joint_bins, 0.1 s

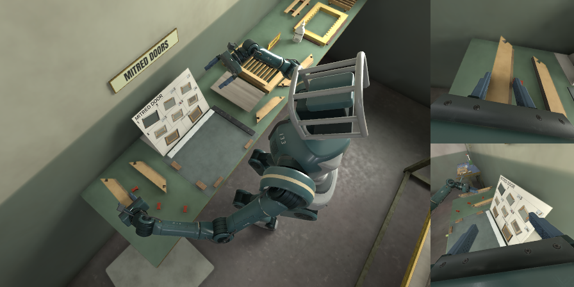R joints 34 51 -12 117 -90 62 -22, 495 -184 262, 53 76 -38, 83 -54 8, 110. L joints 31 33 11 69 -120 64 -45, 634 451 68, 79 -29 -55, -35 -94 0, 48. Torso joints 277. Base. Camera 192 524 1131, 17 -41 -90, -92 -40 1

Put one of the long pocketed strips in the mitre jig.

128 128 128 128 128 128 128 255 111 129 139 148 133 134 131 90 127 128 128 128
